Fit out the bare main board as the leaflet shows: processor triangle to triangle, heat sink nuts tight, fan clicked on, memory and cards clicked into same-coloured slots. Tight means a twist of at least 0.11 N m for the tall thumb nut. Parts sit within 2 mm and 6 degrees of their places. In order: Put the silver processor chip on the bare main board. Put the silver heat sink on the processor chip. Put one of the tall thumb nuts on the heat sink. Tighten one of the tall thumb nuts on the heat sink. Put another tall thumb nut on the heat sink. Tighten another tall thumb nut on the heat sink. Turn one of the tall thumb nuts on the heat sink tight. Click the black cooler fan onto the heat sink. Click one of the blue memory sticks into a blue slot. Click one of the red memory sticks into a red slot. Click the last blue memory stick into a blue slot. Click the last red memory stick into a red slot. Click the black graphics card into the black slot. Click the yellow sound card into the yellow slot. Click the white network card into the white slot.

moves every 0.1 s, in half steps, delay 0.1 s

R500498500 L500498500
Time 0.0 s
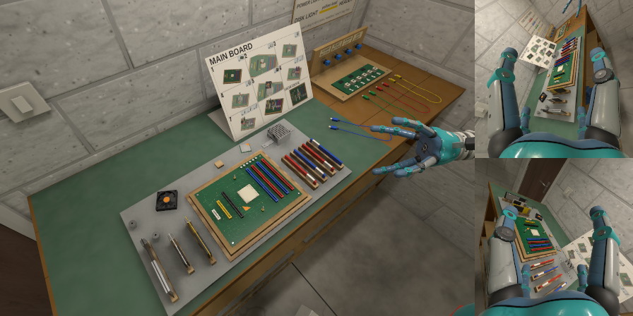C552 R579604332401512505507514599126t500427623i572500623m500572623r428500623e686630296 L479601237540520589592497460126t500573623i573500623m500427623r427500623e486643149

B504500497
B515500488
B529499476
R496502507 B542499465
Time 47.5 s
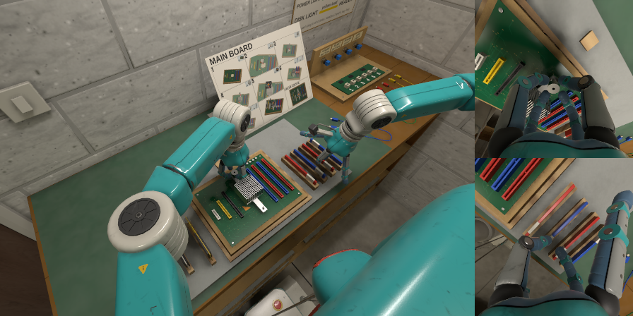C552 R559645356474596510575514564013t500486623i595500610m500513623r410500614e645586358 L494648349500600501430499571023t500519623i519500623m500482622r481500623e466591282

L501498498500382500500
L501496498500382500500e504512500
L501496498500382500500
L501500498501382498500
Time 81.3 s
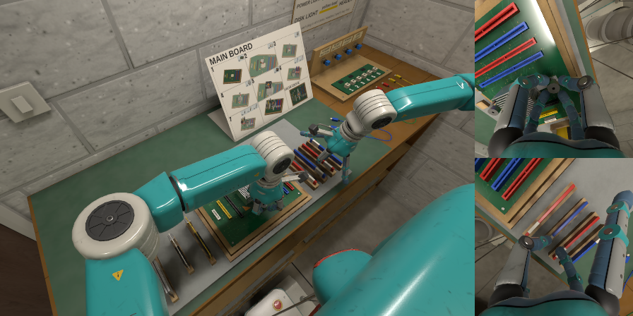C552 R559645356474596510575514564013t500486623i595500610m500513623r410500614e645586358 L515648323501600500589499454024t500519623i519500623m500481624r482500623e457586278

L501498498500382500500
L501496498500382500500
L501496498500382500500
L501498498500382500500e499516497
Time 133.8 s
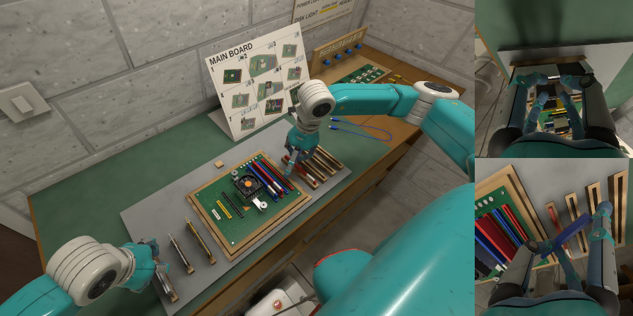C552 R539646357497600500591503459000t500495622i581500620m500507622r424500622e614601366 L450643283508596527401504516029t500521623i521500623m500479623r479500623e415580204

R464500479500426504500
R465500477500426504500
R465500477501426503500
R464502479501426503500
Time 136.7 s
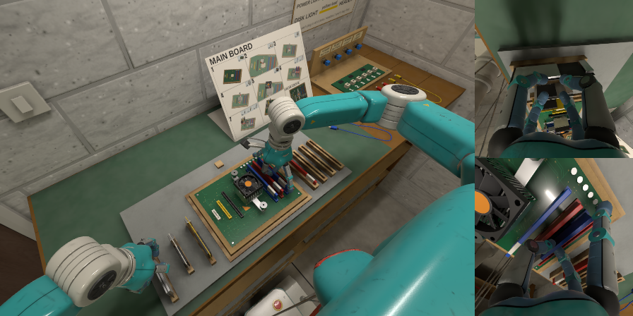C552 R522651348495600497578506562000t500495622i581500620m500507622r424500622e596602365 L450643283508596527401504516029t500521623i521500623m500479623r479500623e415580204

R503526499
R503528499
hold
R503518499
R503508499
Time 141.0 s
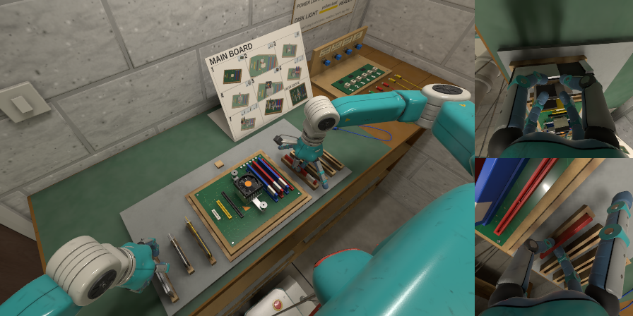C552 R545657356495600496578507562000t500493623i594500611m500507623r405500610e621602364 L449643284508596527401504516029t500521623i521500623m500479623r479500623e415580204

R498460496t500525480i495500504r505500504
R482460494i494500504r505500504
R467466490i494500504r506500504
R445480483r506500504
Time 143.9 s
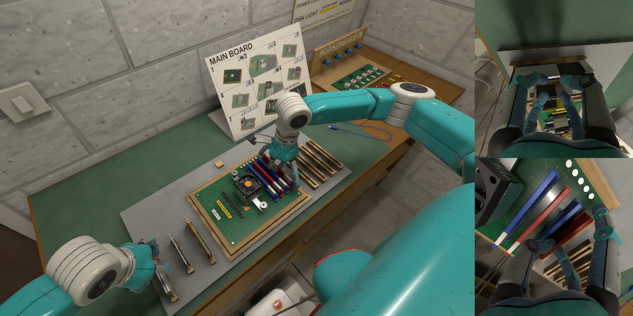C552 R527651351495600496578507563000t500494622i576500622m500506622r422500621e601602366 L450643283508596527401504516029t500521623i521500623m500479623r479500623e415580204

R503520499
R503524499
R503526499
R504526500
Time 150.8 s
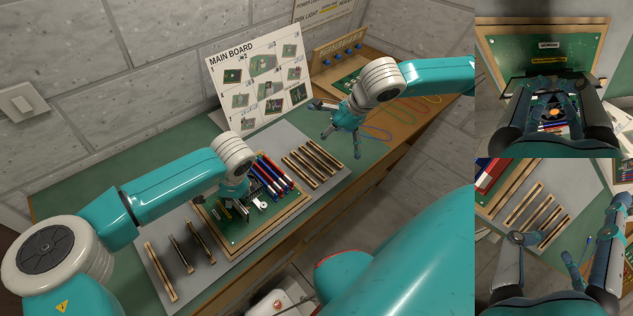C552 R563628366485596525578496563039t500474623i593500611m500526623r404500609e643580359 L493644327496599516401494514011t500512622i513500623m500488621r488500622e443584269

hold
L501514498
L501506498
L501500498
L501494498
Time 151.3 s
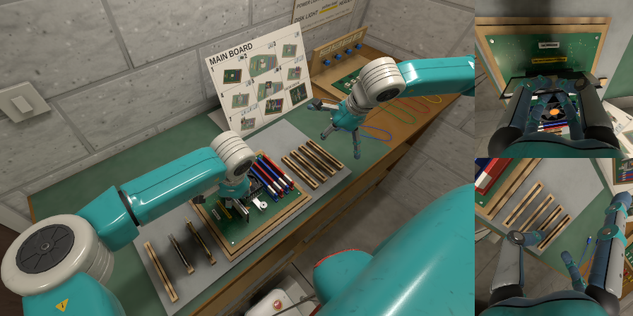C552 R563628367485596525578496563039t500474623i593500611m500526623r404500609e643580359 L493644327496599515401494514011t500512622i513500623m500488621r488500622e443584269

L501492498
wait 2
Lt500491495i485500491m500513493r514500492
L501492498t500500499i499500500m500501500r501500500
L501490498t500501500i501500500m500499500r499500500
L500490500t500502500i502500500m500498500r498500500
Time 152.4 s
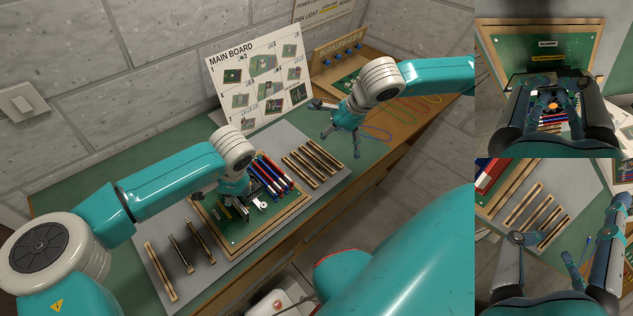C552 R563628367485596525578496563039t500474623i593500611m500526623r404500609e643580359 L493639327496599515401494514018t500516622i516500623m500485622r485500622e443582269

L462466447503500488500t500504501i505500500
L447484429502500485500t500502501m500497501
L440496420503500483500r498500500
L441502423503500483500t500501500
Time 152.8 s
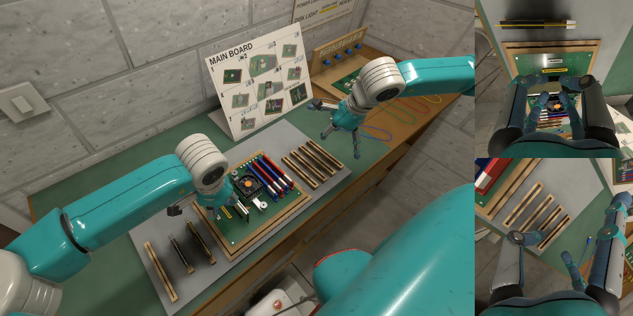C552 R563628367485596525578496563039t500474623i593500611m500526623r404500609e643580359 L483634315505598517401503514027t500520623i521500623m500480623r480500623e432580257

L450514431502500485500m500499500
L461526444501500487500
L477536468501500491500
L491538488
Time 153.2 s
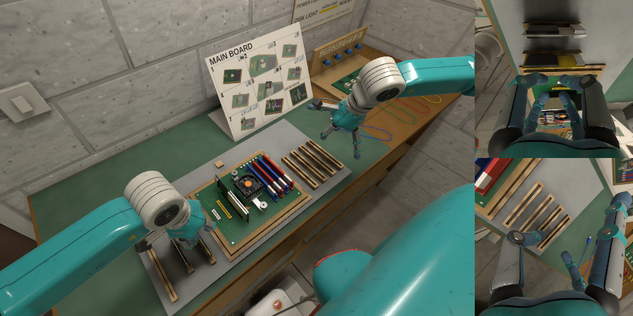C552 R563628367485596525578496563039t500474623i593500611m500526623r404500609e643580359 L473638302516597519402513513028t500521623i521500623m500479623r479500623e420584236

L499524497
hold
L501500498
hold
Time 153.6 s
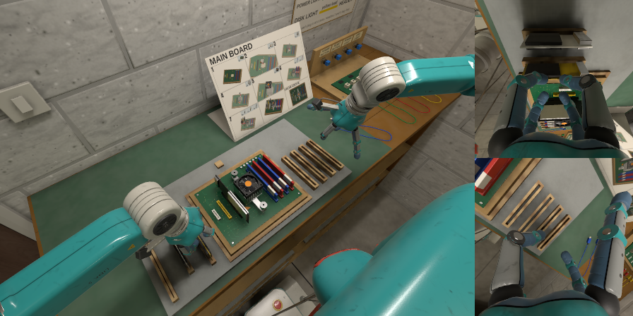C552 R563628367485596525578496563039t500474623i593500611m500526623r404500609e643580359 L473643301516597519402514514029t500521623i521500623m500479623r479500623e419587234

L501500498
L500508500500502500500
L498518499500504500500
L498524499
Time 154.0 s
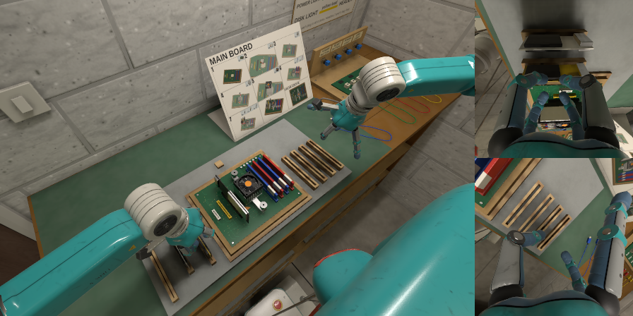C552 R563628367485596525578496563039t500474623i593500611m500526623r404500609e643580359 L472645301516597519402514515029t500521623i521500623m500479623r479500623e419588234

L500522500
L501514498
L501508498t500497500i496500500m500504500r504500500
L501504498t500496500i495500500
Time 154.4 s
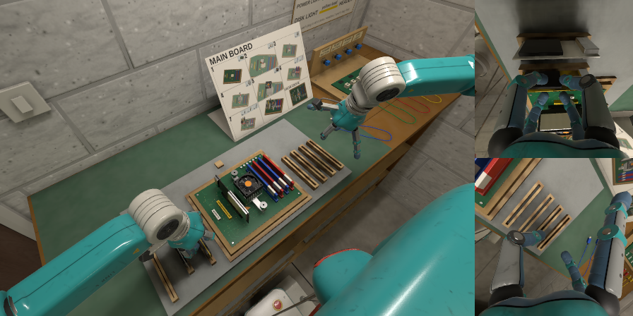C552 R563628367485596525578496563039t500474623i593500611m500526623r404500609e643580359 L472649301517597519402514515028t500521623i521500623m500479623r479500623e420590234

Lt500496500i495500500m500505500r504500500
Lt500496500i495500500m500505500r505500500
L500498500t500496500i495500500m500505500
Lt500496500i494500500m500505500r505500500
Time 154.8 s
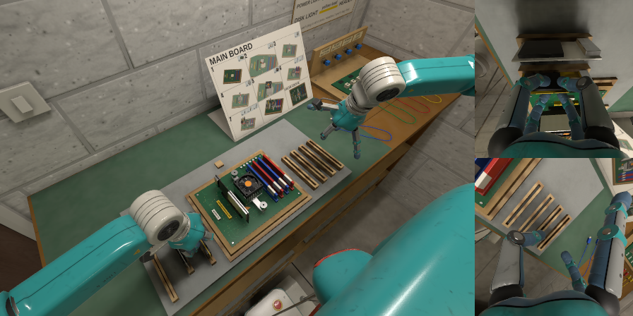C552 R563628367485596525578496563039t500474623i593500611m500526623r404500609e643580359 L472650301517597519402514515019t500516623i516500624m500484623r484500623e420591234

L501496498t500497499i494500498m500505498r505500498
L501490498t500490495i484500491m500516491r516500492
L500482500t500483489i475500482m500525482r525500483
L502468501t500482488i472500479m500527480r527500481
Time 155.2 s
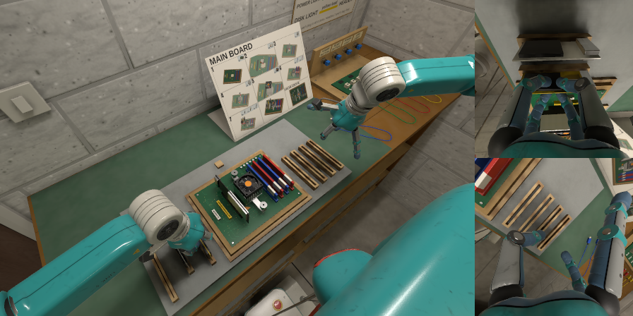C552 R563628367485596525578496563039t500474623i593500611m500526623r404500609e643580359 L472649301516597519402514515014t500513623i514500624m500486623r486500623e420591234

L503456502i471500479m500526482r525500482e500474504
L512454512500500500500t500484490r524500484e502468515
L521458524498500503500i474500482m500524484e513476538
L533472545494500506500e527486567
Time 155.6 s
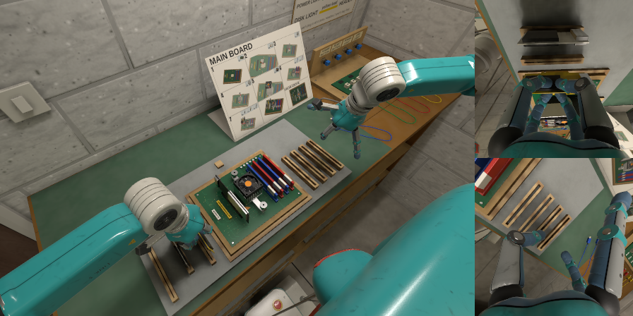C552 R563628367485596525578496563039t500474623i593500611m500526623r404500609e643580359 L473641303516597518402513515011t500513622i513500622m500488622r488500621e420586235

L544486563490500508500
L548496568489498510500
L548500564490498508500
L537502548494500506500
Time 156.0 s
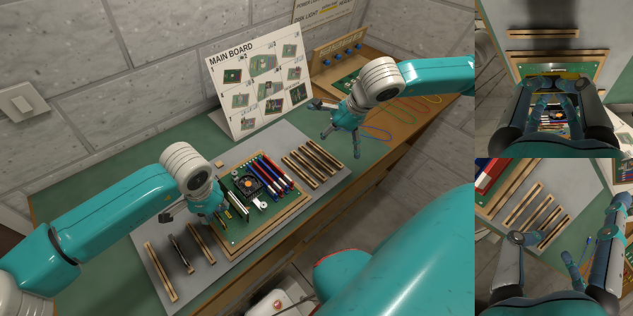C552 R563628367485596525578496563039t500474623i593500611m500526623r404500609e643580359 L483639316510599511401508514012t500513622i513500623m500488622r488500621e429583253

L524504533497500505500
L511504516
hold
hold
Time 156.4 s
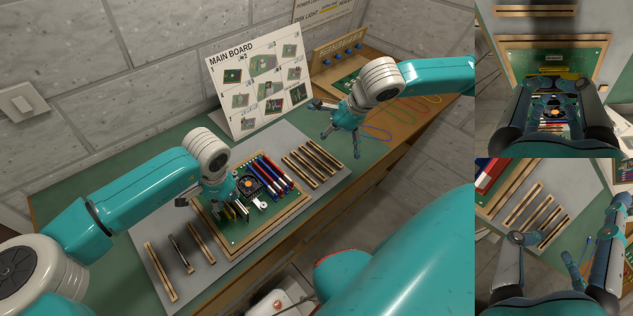C552 R563628367485596525578496563039t500474623i593500611m500526623r404500609e643580359 L487640322507599509401506514012t500513622i513500623m500488622r488500621e436583262

L501496498
Li473500481m501524484r523500485
L503500499499500502500
L504504498498502503500
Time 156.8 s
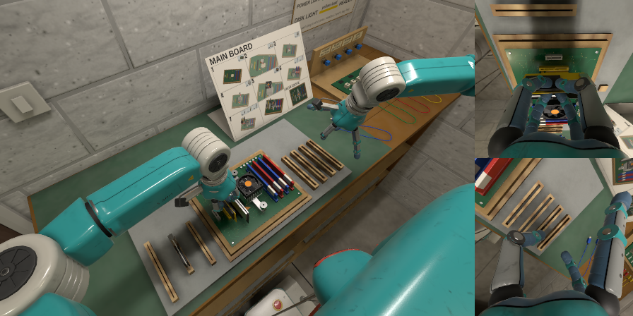C552 R563628367485596525578496563039t500474623i593500611m500526623r404500609e643580359 L487640322507599509401506514012t500513622i513500623m500488622r488500621e436584262

L502504497
L501504498
L501504498
L501504498
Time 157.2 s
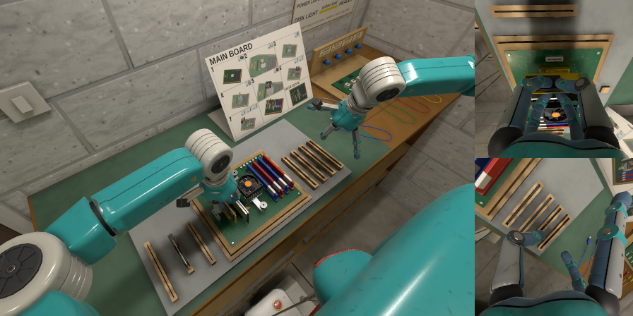C552 R563628367485596525578496563039t500474623i593500611m500526623r404500609e643580359 L487642322506600508401505514012t500513622i513500623m500488622r488500621e437584263

L501504498
L501504498
Li473500480m501524484
Lm501524484
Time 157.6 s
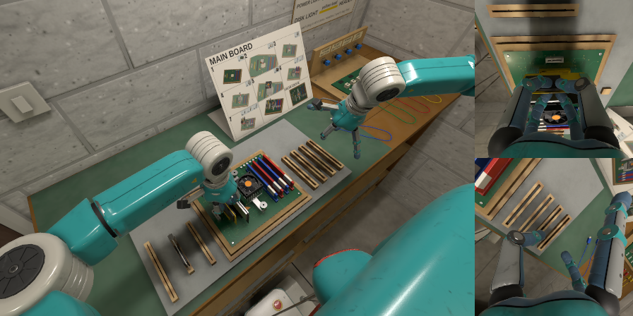C552 R563628367485596525578496563039t500474623i593500611m500526623r404500609e643580359 L487643322506600508401505514012t500513622i513500623m500488622r488500621e437585263

Lm501524484
Lm501524484
L501498498m501524484
L501502498m501524485
L501508498m502524485r522500486
L501512498m502524485
L500516500m502524485
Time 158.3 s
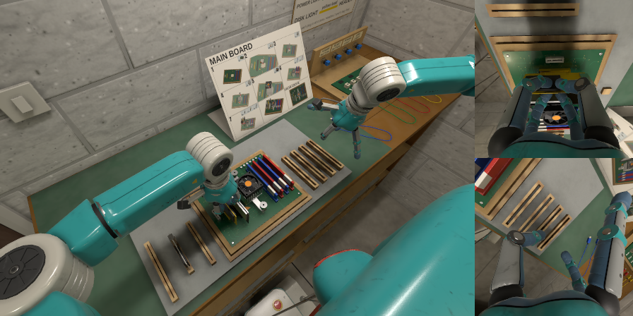C552 R563628367485596525578496563039t500474623i593500611m500526623r404500609e643580359 L488643322506599508401504514012t500512622i513500622m500487622r488500621e437585263

L500520500m502524485
L500520500m502524485
L501522498i474500482m500525483r524500484
hold
L499514497
L499506497
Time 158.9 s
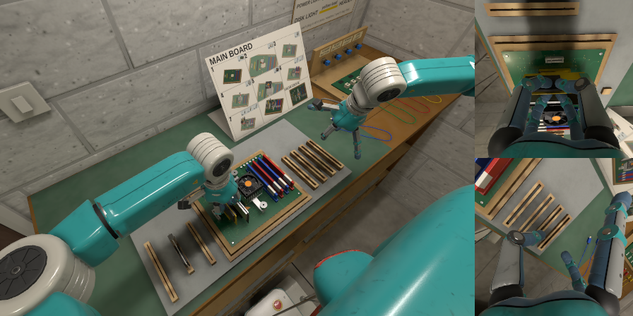C552 R563628366485596525578496563039t500474623i593500611m500526623r404500609e643580359 L488644322505599509401504515011t500512622i513500622m500487622r488500621e437585263

L499500497
L499494497
hold
L499494497
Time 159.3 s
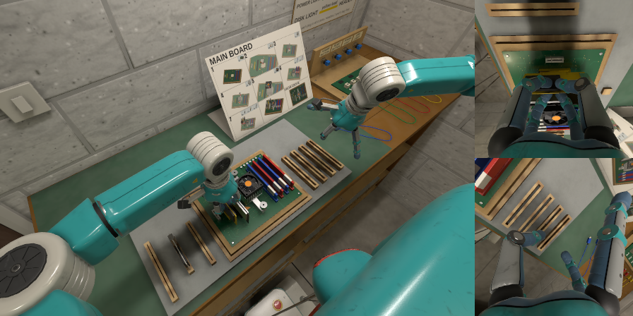C552 R563628367485596525578496563039t500474623i593500611m500526623r404500609e643581359 L488644322506600508401504514011t500512622i513500622m500488622r488500621e437585263

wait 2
Lt500492495i486500492m500514493r513500493
L499492497t500499500i499500500m500501500r501500500
L499490497t500501500i502500500m500499500r499500500
L499490497t500502500i503500500m500498500r498500500
L499484497m500499499r499500499
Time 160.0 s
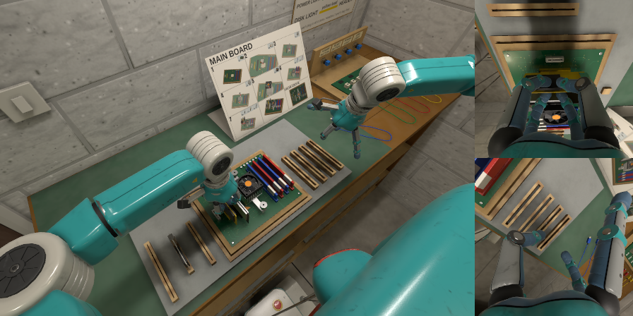C552 R563628367485596525578496563039t500474623i593500611m500526623r404500609e643580359 L488643322506600508401505514016t500515623i515500623m500485623r485500623e437585263

L498474496t500499499i499500500m500502499r502500499
L491464488503500502500t500503500i503500500m500498499r498500499
L484458476509498505500i504500500m500497500r496500500
L468468456518498508500t500504501i505500500m500495501r495500501
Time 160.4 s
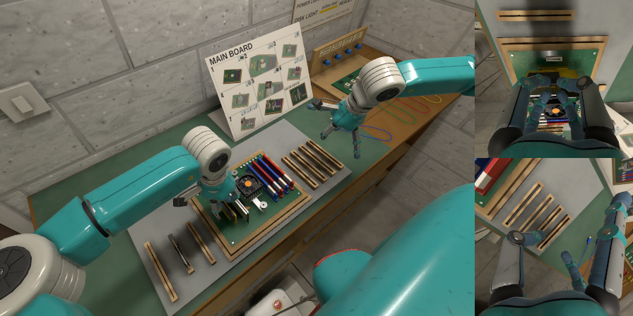C552 R563628367485596525578496563039t500474623i593500611m500526623r404500609e643580359 L486637321505599510401503514019t500516622i517500623m500484622r485500622e436582262

L453484437523498512500t500503501m500496501r496500501
L445492428520498505500r497500501
L442496426513500498500t500502500
L442500429503502488500
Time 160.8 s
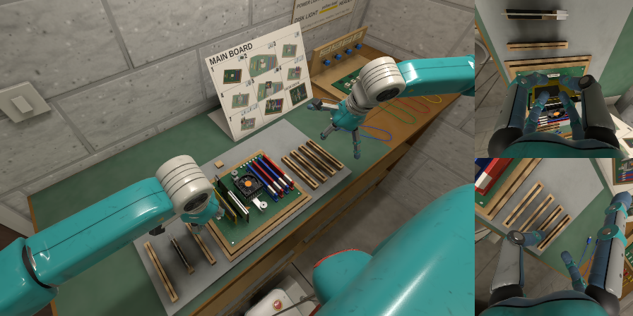C552 R563628367485596525578496563039t500474623i593500611m500526623r404500609e643580359 L475634308499597525401496513027t500520623i521500623m500480623r480500623e425579247

L442506433493502480500t500501500m500499500
L450516443490502478500
L464528455491502480500e484508430
L480536474495502488500
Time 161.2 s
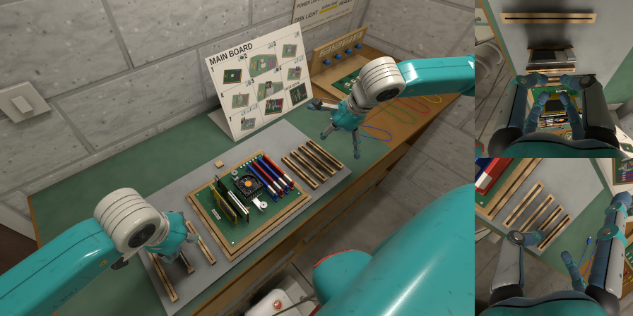C552 R563628367485596525578496563039t500474623i593500611m500526623r404500609e643580359 L464637294513597521401510514029t500521623i521500623m500479623r479500623e417580225

L492536490
L499522497
hold
hold
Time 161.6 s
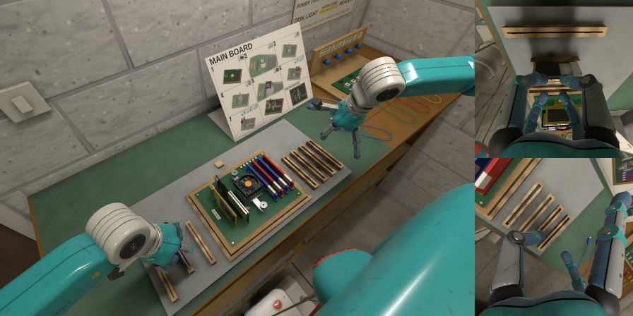C552 R563628367485596525578496563039t500474623i593500611m500526623r404500609e643580359 L462643292517597520402514514029t500521623i521500623m500479623r479500623e416583220

L501498498
L500500500
L498510499500502500500
L498518499500504500500
L498522499
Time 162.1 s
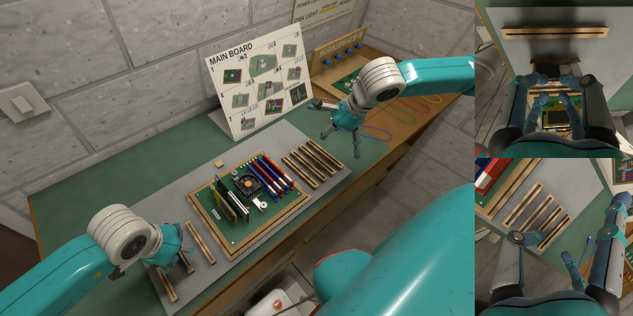C552 R563628367485596525578496563039t500474623i593500611m500526623r404500609e643580359 L462645292517597519402514515029t500521623i521500623m500479623r479500623e416584220

L500520500
L501514498
L501508498t500496500i496500500m500504500r503500500
L501504498r504500500
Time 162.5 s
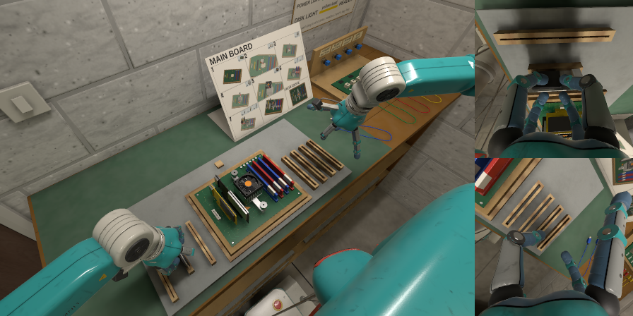C552 R563628367485596525578496563039t500474623i593500611m500526623r404500609e643580359 L462649292517597519402514516029t500521623i521500623m500479623r479500623e416586220

Lt500495500i495500500m500504500
Lt500495500i495500500m500505500r504500500
Lt500495500i495500500r504500500
L500498500t500497500i495500500m500505500r504500500
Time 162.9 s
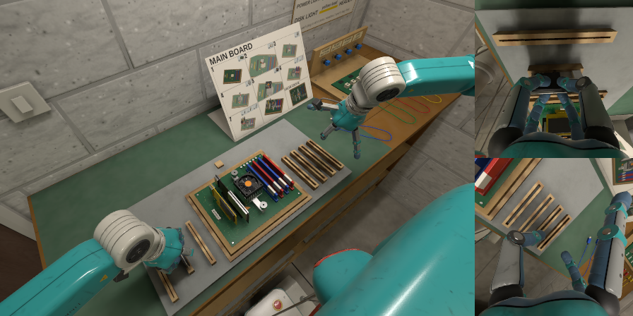C552 R563628367485596525578496563039t500474623i593500611m500526623r404500609e643580359 L462650292517597519402514516019t500515623i516500623m500483623r483500623e416587220

L500496500t500496498i495500497m500506497r505500498
L501490498t500489494i484500491m500517491r516500492
L501482498t500482489i475500483m500525483r525500484
L502468501t500481488i473500481m500527482r526500482
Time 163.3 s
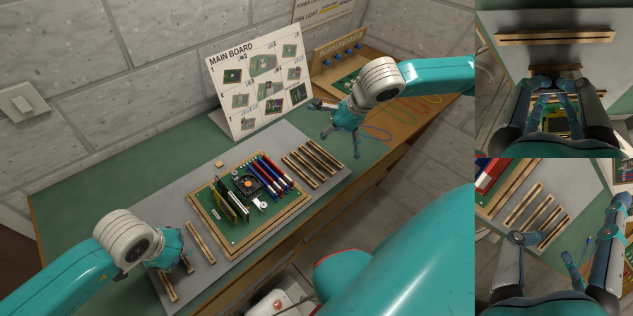C552 R563628367485596525578496563039t500474623i593500611m500526623r404500609e643580359 L461649292517597519402514516014t500513623i514500623m500486623r486500623e416587220

L503456502500500500500i472500480
L515446514499500502500t500483489r524500483
L527444530496500502500i475500482m500524483r523500485
L544462554492500505500
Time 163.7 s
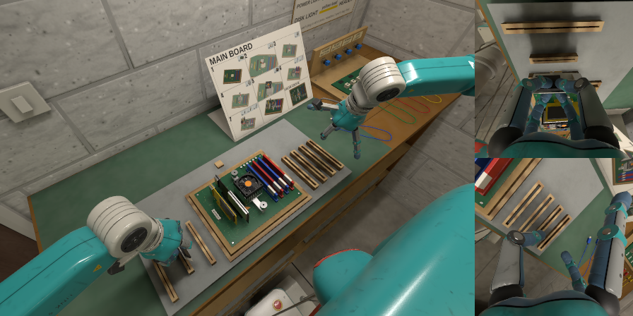C552 R563628367485596525578496563039t500474623i593500611m500526623r404500609e643580359 L463639294516597519402513516012t500512622i512500622m500487622r488500621e416582222

L560482575490498508500e537494617
L568496585489498510500e551494626
L566502581492498509500
L550512560493498508500
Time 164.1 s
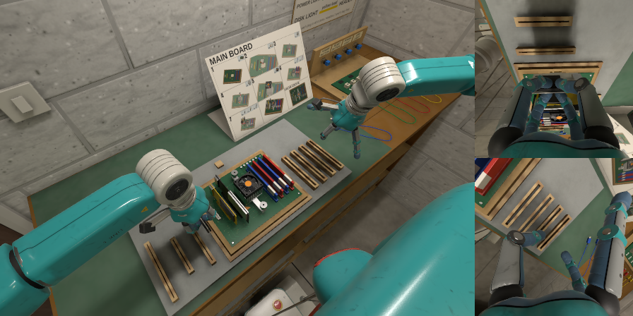C552 R563628367485596525578496563039t500474623i593500611m500526623r404500609e643580359 L476637311510599511401509514012t500512622i513500622m500487622r488500621e424580245

L531518537
L516514516499500502500
hold
L501498498
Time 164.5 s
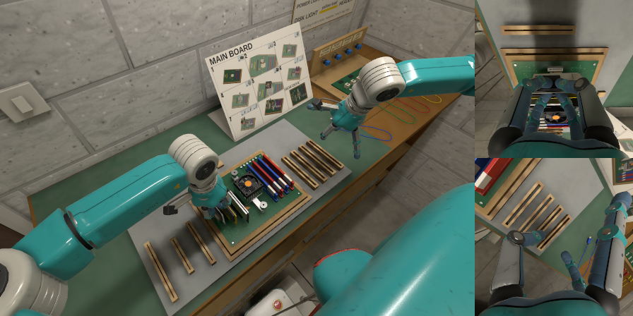C552 R563628367485596525578496563039t500474623i593500611m500526623r404500609e643580359 L482640318507599508401506514012t500512622i513500622m500487622r488500621e432582257

hold
L501498498
L503500499501502503500
L505504499499502506500i474500482m501524484r522500486
L504504498
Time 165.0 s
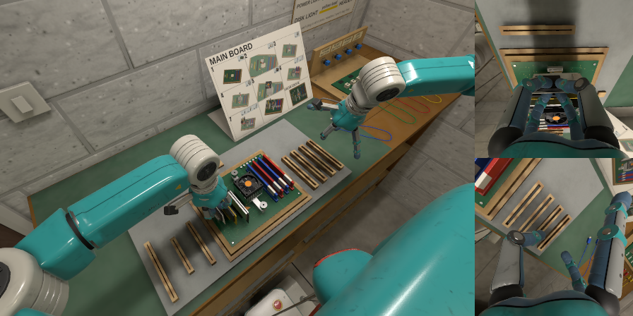C552 R563628367485596525578496563039t500474623i593500611m500526623r404500609e643580359 L482640318506599509401505514012t500512622i513500622m500487622r488500621e432582258

L501504498
L501504498
L501504498
L503504499
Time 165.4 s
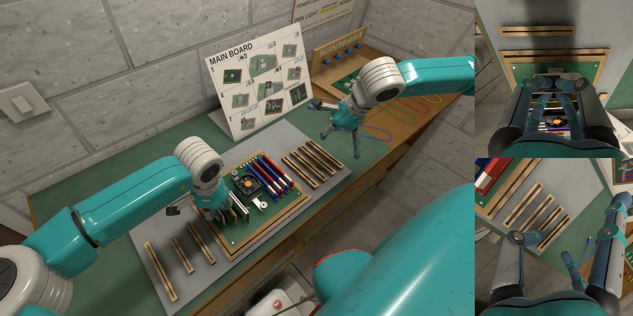C552 R563628367485596525578496563039t500474623i593500611m500526623r404500609e643580359 L483642318505600508401504514012t500512622i513500622m500487622r488500621e433582259

L501504498
Li474501481m501524484
Li474501481m501524484r522501486
Li474501481m501524484r522501486
Li474501481m501524484r522501486
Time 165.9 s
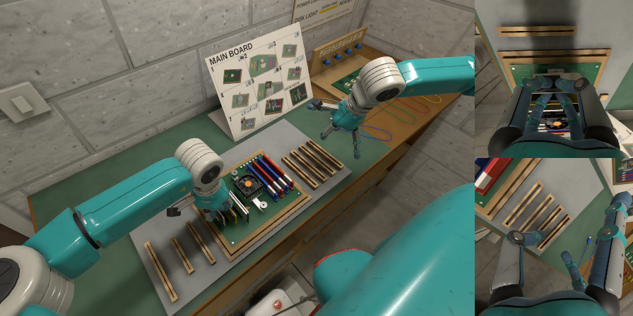C552 R563628367485596525578496563039t500474623i593500611m500526623r404500609e643580359 L483643318505600508401504514012t500512622i513500622m500487622r488500621e433583259

Li474501481m502524484r522501486
L500504500i474501481m502524484r522501486
L503508499i474501481m502524484r522501486
L501512498i474501481m502524484r522501486
L500516500i474501481m502524484r522501486
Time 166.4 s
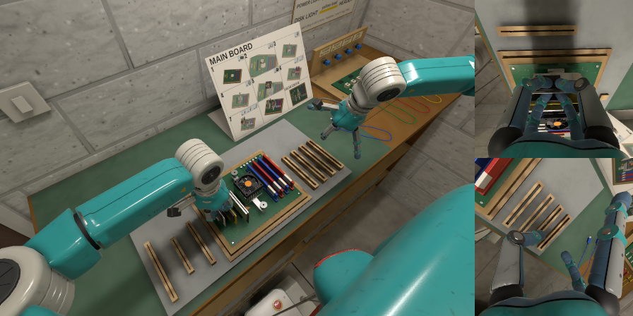C552 R563628367485596525578496563039t500474623i593500611m500526623r404500609e643580359 L483643318505600508401503514012t500512622i513500622m500487622r488500621e433583259

L500518500i474501482m502524484r522501486
L500520500i475500483m500525483r524500484
L501522498
hold
L501516498
L501508498
